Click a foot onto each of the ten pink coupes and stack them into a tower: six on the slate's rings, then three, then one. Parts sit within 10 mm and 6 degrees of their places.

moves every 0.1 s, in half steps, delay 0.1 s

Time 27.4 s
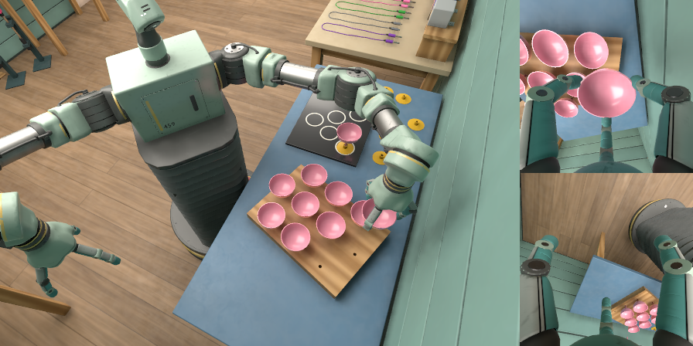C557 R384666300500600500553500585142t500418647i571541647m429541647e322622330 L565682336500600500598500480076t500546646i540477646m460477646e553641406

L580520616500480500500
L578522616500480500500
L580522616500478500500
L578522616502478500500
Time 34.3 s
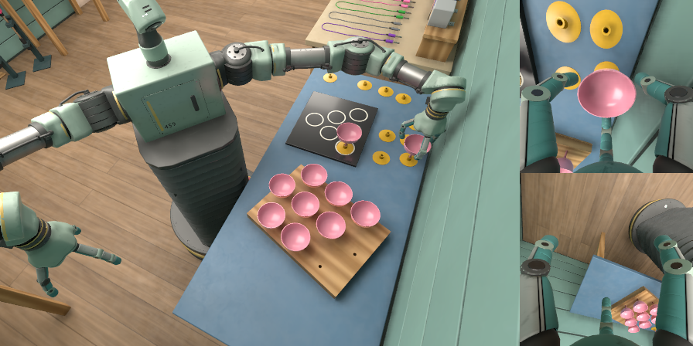C557 R384666300500600500553500585142t500418647i571541647m429541647e322622330 L618715408500600500596500526086t500551647i544475647m456475646e562655451

Lt500495500i496502500m504503500
Li496502500m504503500
Lt500499500i499500500m501500500
Lt500495499i493504499m507504499
Lt500489498i486508498m514508498
L496494501t500486497i482511496m519511496
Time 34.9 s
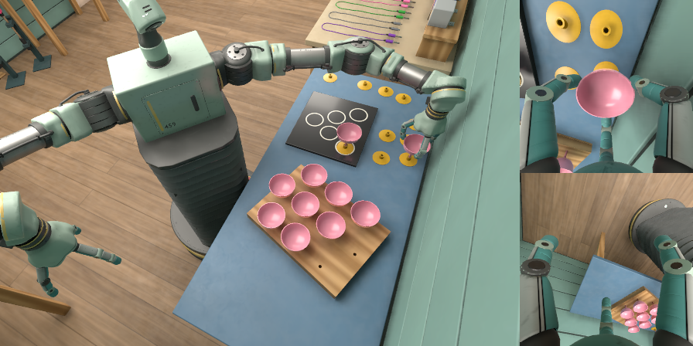C557 R384666300500600500553500585142t500418647i571541647m429541647e322622330 L618715408500600500596500526076t500545647i541476647m460477646e562655451

L496482501m518510496
L498470502
L498470502
hold
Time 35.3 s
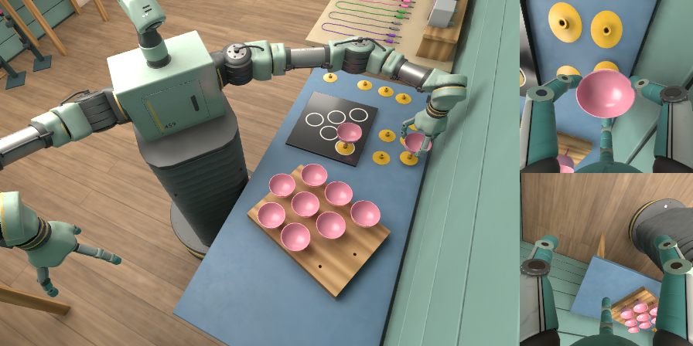C557 R384666300500600500553500585142t500418647i571541647m429541647e322622330 L618712408500600500596500526075t500544646i540477646m460477646e562654451

hold
hold
L498496500
hold
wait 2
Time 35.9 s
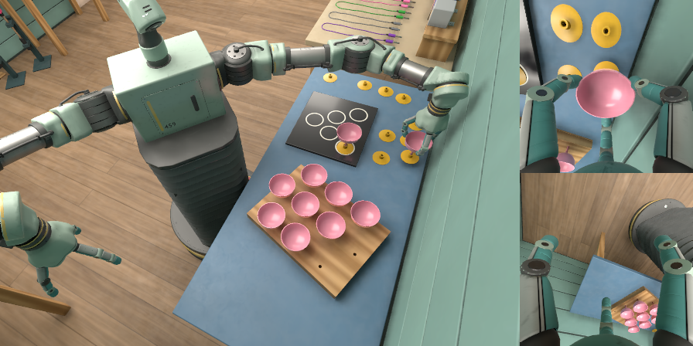C557 R384666300500600500553500585142t500418647i571541647m429541647e322622330 L618711408500600500596500526075t500544646i540477646m460477646e562653451

hold
R498494502e505494497 L496492501e501496496
R498484502e505482497 L496482501e501484496
R498466502e505466497 L498464502e501468496
R498448502e505452497 L498446502e501454494
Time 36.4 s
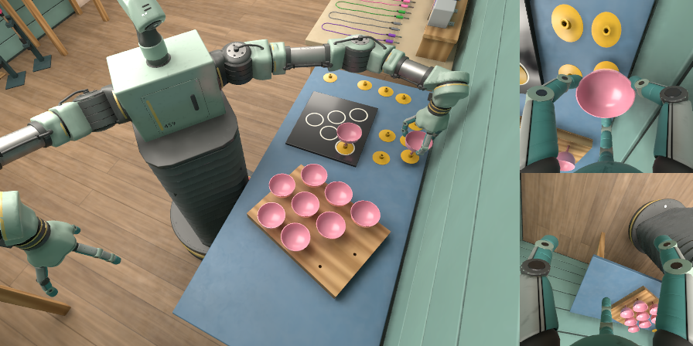C557 R384665300500600500553500585142t500418647i571541647m429541647e322622330 L617710408500600500596500526075t500544646i540477646m460477646e562653451

R498434502e506440499 L498430502e501444494
R496438501e507442497 L496436501e501446494
R496442501e505444497 L498438502e501446494
R496446501e505446497 L498444502e501446494
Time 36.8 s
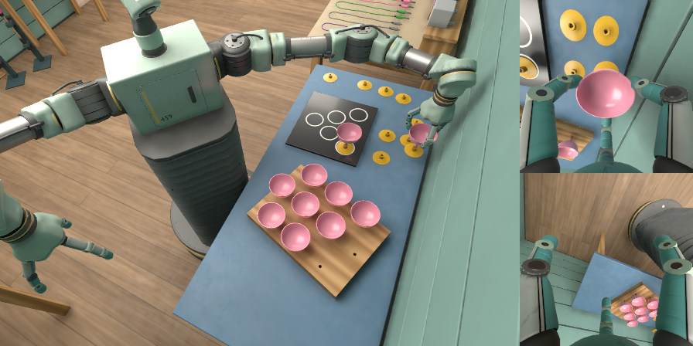C557 R384654300500600500553500585142t500418647i571541647m429541647e322611331 L618699408500600500596500526075t500544646i540477646m460477646e562642452

R498444502e505446497 L498444502e501448492
R498446502e505448497 L496446501e501448494
R498448502e505448497 L496446501e501450494
R498456502e503454496 L496454501e501452494
